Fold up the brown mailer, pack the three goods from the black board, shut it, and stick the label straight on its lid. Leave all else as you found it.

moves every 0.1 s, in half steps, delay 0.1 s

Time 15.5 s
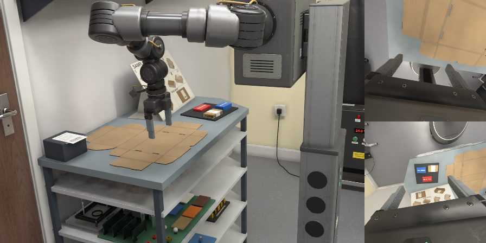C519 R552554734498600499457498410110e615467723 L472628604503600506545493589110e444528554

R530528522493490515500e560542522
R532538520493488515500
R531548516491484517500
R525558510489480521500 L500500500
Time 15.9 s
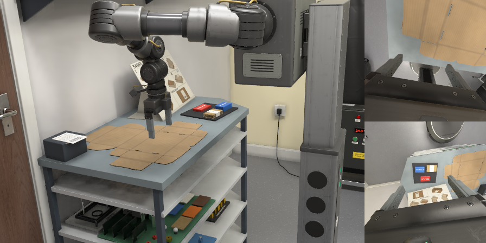C519 R558559738489599493464489407110e626475728 L472628604503600506545493589110e444528554

R518568503488474523500
R508578493488468523500e549606539
R495586480490464525500e537620541
R480590467492458527500e521624541
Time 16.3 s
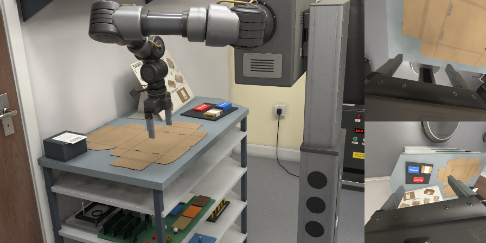C519 R562573739476595482483477404110e638493735 L472628604503600506545493589110e444528554

R464590452492452527500e499626542
R449590438494446529500e479630544
R434584425496440530500e459630545
R426576413498432532500e435622543
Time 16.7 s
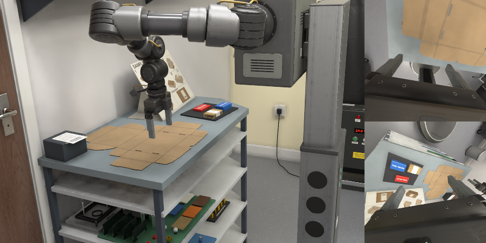C519 R555590731467588467518472406110e640518743 L472628604503600506545493589110e444528554

R419566404502428532500e415610540
R418554398508424533500e400588533
R418544392513420535500e382572529
R426536395516418533500e367546524
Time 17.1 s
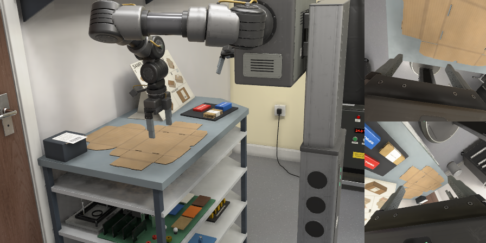C519 R540604712468581452565482426110e624541751 L472628604503600506545493589110e444528554

R435530400520416531500e361528516
R443522410524416532500e358506508
R454518421526416530500e364488500
R463514436530418528500e365472492
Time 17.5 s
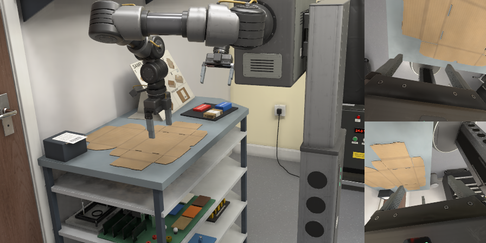C519 R526611693479582447596508474110e597547754 L472628604503600506545493589110e444528554

R470512452532422524500e368460484
R478510468534426522500e380446479
R481508483536428519500e392438472
R484506497535434517500e408436471
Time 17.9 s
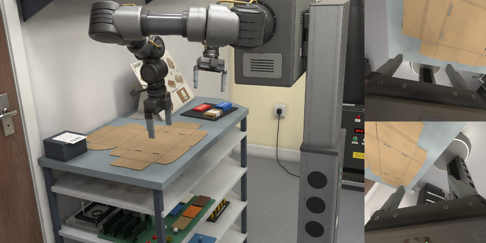C519 R520613682491590457592524531110e571540752 L472628604503600506545493589110e444528554

R486502507533442514500e419432466
R491500515531448510500e433436467
R489496521529454508500e443438466
R491498521524462504500e456450471
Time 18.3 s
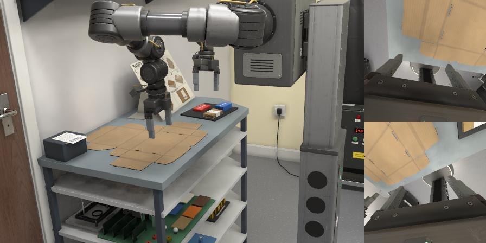C519 R517614683496597477568520571110e555527746 L472628604503600506545493589110e444527554

R491494521522468504500e462454471
R493494519518476503500e472464478
R497494514512482501500e481474481
R499498508506490502500e491486491
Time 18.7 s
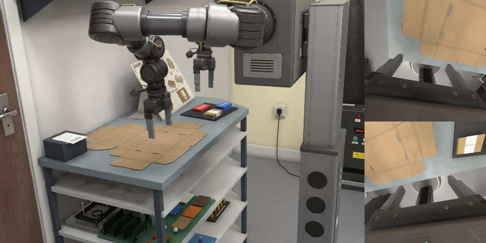C519 R515613687497600491549510587110e547518740 L472628604503600506545493589110e444528554

hold
hold
hold
R496520494500502500490 L500512500500500500490
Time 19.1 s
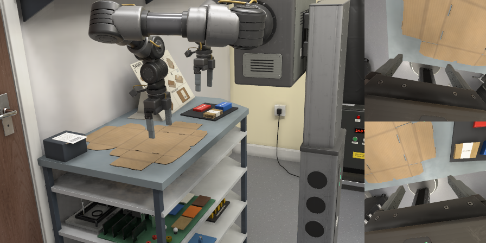C519 R515613688497600494545507589110e546516739 L472628604503600506545493589110e444528554

R491548487500500500468 L498526500500500500467
R486584477500500498500 L498548502
R482608473500500498460 L496564504500500500460
R480622469502500500463 L496574504500498500464
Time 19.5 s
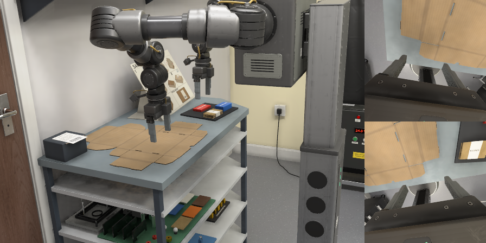C519 R513624685497600493545507589087e542523738 L472634604503600506545493589084e444532555

R480620471502500502470e457596465 L496574502500498500473
R486612477e470586470 L500574502
R493602484e484576479 L500572502502500502500
R497576492 L500558500
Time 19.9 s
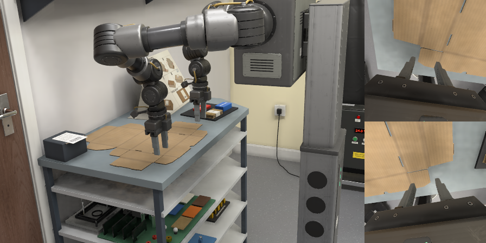C519 R510647680498600494545506589050e533542731 L471649605504600506545493589050e445543557

R498550498 L500540500
R498532500 L500528500
R500524500 L502524500
R502514500 L500514500
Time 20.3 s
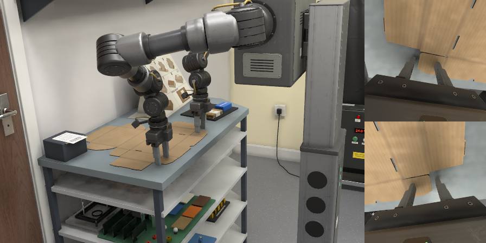C519 R509658680497600494545506589050e532551729 L471657605503600506545493589050e446551557

hold
hold
R498504494 L502506506
R495502486 L505504512
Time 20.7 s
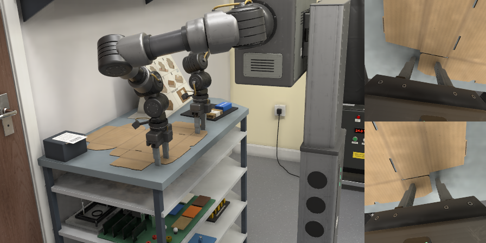C519 R509658680497600495545506589050e532552729 L471658605502600506545494589050e446552558

R491500481 L507502518e503500518
R491498481 L510500521
R493492488498502500500 L507494518
R498486496 L505486512
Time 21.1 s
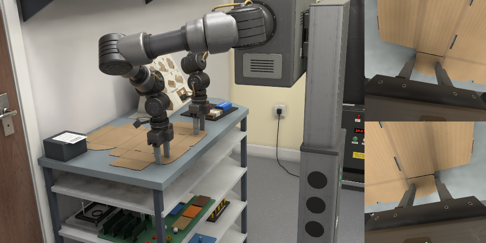C519 R508658677497600495545505589051e530552726 L472658607502600505545494589051e447551561

R495474492 L505474512
R495468488 L507466512
R493462482 L509462515
R490460479 L512460521
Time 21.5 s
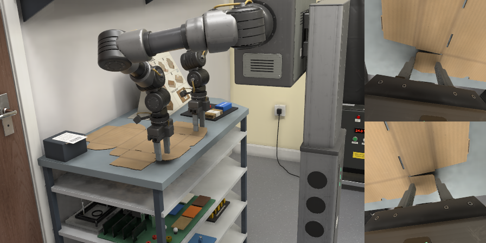C519 R508653677498600496546505589051e529550727 L473653608502600505545494589051e446549561

R486458473494500502500 L514460529504500498500
R484462467492500503500 L516462533506500496500
R481468465488498505500e496480498 L519466537512500493500
R479476461484498507500e502488504 L519474539516500493500
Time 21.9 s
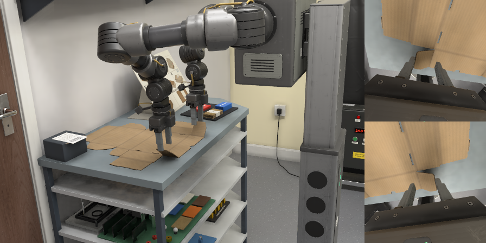C519 R506645672497600494546507589051e527544726 L475645612503600506545493589051e446543564

R477486458483500509500 L521486545519500491500
R474494452479500512500 L524496548521500488500
R472510448477500512500 L526510554523500488500
R472524446473500512500 L528524558525500486500
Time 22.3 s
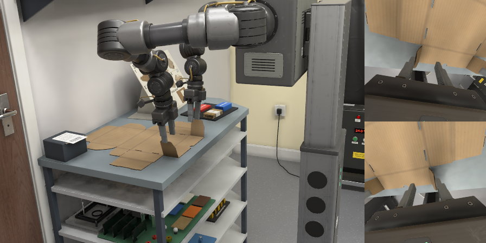C519 R502640665491598484545518588050e527542726 L479640619508598517544482588051e446542562

R474542450473500510500 L526542554527500484500e505562480
R479554459473500510500 L519556545525500484500
R484564471477500510500 L512564529523500488500
R480536471479500512500 L512536531523500490500
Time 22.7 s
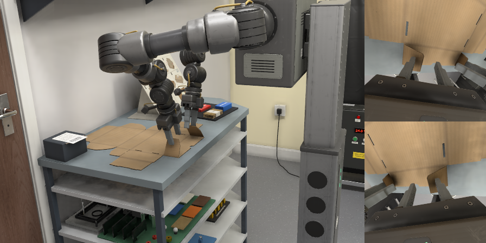C519 R497647655485594468543535583050e530551727 L483647629516594531542465584050e446550560

R492530478483500511500 L515528519518500493500
R499524486487500509500 L511524511514500495500
R500518496 L504516506
L500510502504500498500
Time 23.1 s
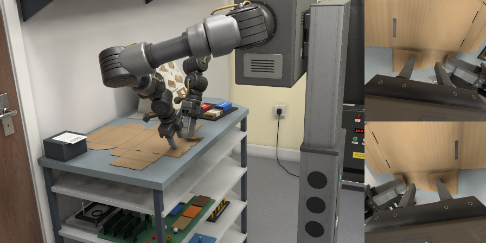C519 R495652652479589459540546579050e535561729 L486652633520589541540454579050e448560556

R498504500
hold
hold
R498496502502500498500 L498496498498500500500
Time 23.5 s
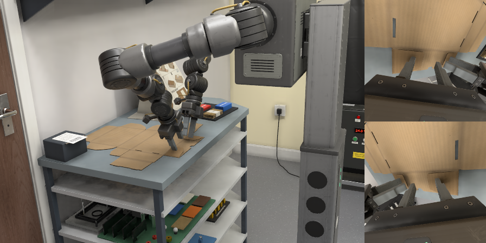C519 R495652652479589459540546579050e536562729 L486652633521588542540453579050e448561554

R500488504504500498500 L496488496496500502500
R505474512508500495500e488468501 L493474488492500505500
R512464521512500495500e484452501 L490464479488500507500
R516458533517500491500 L484460467481500509500
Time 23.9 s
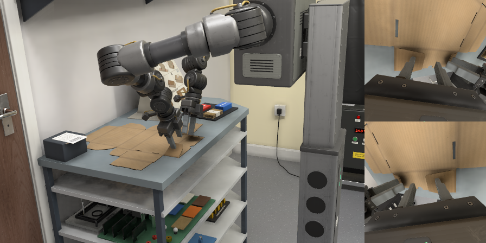C519 R495649653481590462541543580050e535559729 L485649632519590539541457580050e447558555

R523462542523500488500 L479462455475500512500
R528470554527500486500 L472472444473500512500
R528482560527500486500 L468482440473500512500e495448514
R512490551519500491500 L465490460481500509500e497462510
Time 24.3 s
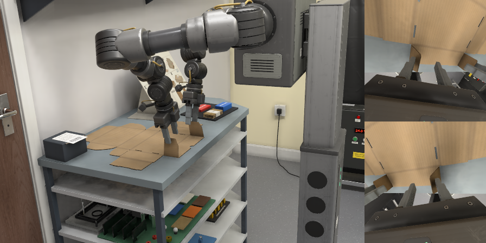C519 R501642664489597478544524586050e530545729 L479642621511597522544475586050e445545558

R487492541510500495500 L459490487e498470506
R466492551506500496500 L440492498494500502500e498476496
R453492570508500495500 L417492496492500503500e497478492
R458500589510500495500 L404500479490500505500e497484486
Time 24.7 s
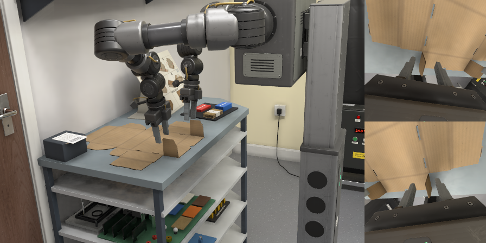C519 R497640672492598483545518587050e530542729 L470640619508598517544481588050e445541559

R473512600510500495500 L401512463490500505500
R488522609512500495500 L404522447488500507500
R496530609512500495500 L409530438488500507500
R505540596510500495500 L425540439490500505500
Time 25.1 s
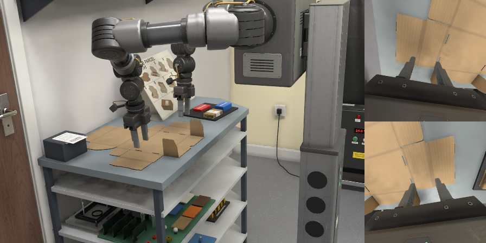C519 R492643692495599491545511588050e534540732 L451643611505599510545489589050e444539555

R510546579 L442546444494500504500
R512542555 L463542457
R510528531502500500500 L482528473
R507514512 L493514488
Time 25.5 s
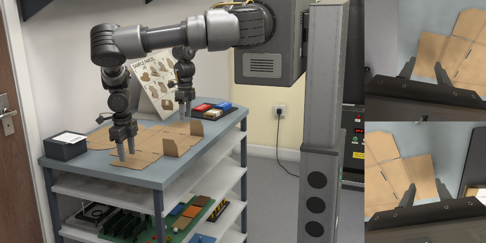C519 R494651707497600493545507589050e538544735 L440651602503600506545493589050e444543550

hold
R500500500
Re496492498
hold
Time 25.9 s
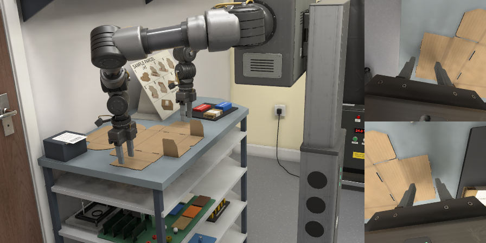C519 R495652707497600494546506589050e538545735 L440652601503600506545493589050e444544549

hold
L502498500
R502508500 L502508502
R504526500500502500500 L500524504
R504534500 L500532504
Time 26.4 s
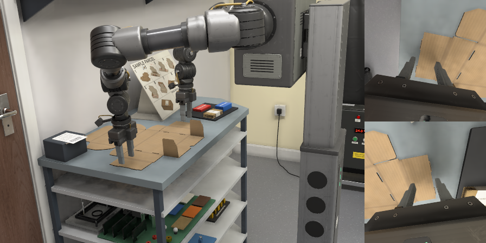C519 R495653707497600494545506589050e538544735 L440653601503600506545493589050e444544549

R502528498 L500526504e504528504
R498512496 L502514506e504522500
R495504490 L505506510
R493500486 L507502512
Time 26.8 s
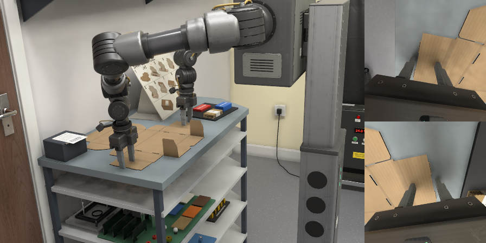C519 R495658707497600494546507588050e537548734 L440658602503600506545493589050e445549550

R493500484 L509500515
R495496490 L507496514
R495490492 L505490514
R493482490 L505482512
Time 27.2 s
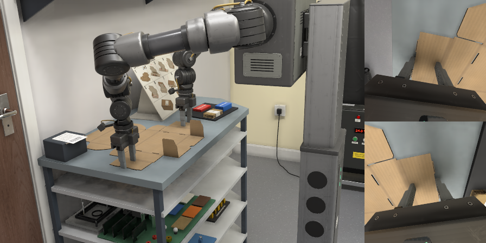C519 R494658705498600495546505588051e536548733 L441658603502600505545494589051e445550552

R493474488 L507474512
R491466483 L509468515
R490464479 L509464519
R486464475 L512462525504502498500
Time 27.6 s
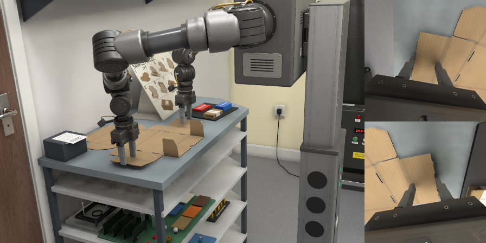C519 R494653705498600496546505588051e536545733 L441654603502600505545495589052e445547552

R484464471 L514464529
R482468467494500502500 L517468535
R481472463490500505500 L519472537510500495500
R479480461486498507500 L521480541514500493500
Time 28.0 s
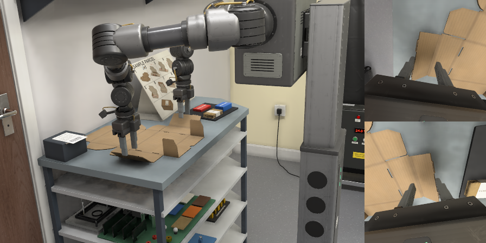C519 R492646702498600496547505588051e534540733 L443646607502600505546495589052e444543553

R477488458481498509500 L521488545519500489500
R475498454479498512500 L524498548521500488500
R475508454477500512500 L523508546523500488500
R477516458479500510500 L521518543521500488500
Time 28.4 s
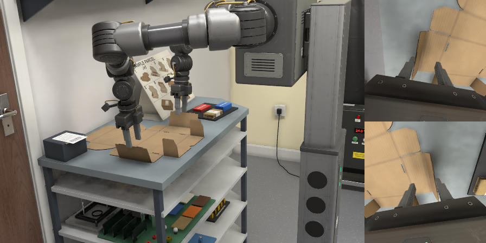C519 R489641695493599487546514588051e535540733 L447641614506599513545485588051e444542552

R482524467482500507500 L516526533515500489500
R489528481486500505500 L510528521509500491500
R496526494 L503528508506500496500
hold
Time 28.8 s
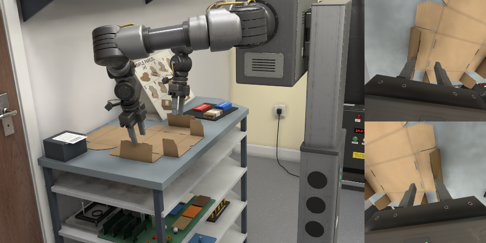C519 R485641688488597477545526586048e536542734 L450641621512597523544474586049e444544552

hold
hold
R512520525508500495500 L486520473492500503500
R521516547513500491500e502486502 L475516454484500507500e498486494
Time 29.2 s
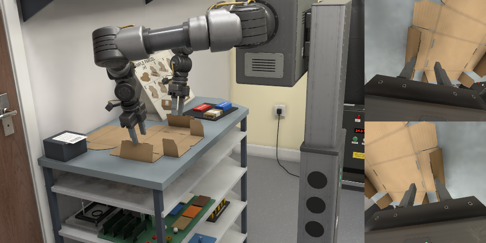C519 R485641687487596476545528585048e537543734 L451641622512596525544472585048e444545551

R533518566517500491500 L465520432481500509500e497482490
R535522570517500491500 L463522431482500507500
R528514558514500493500 L470516442486500505500
R517498541510500493500 L477500462490500505500
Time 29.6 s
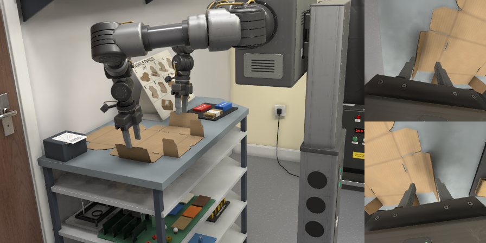C519 R490642698493599486546516587050e538539735 L445642611507599514545484588050e444541549

R497486520506500498500 L481488489494500504500
R475488510 L477486516
R436490505502500500500 L457488549498500502500
R406494507502500498500 L439492571
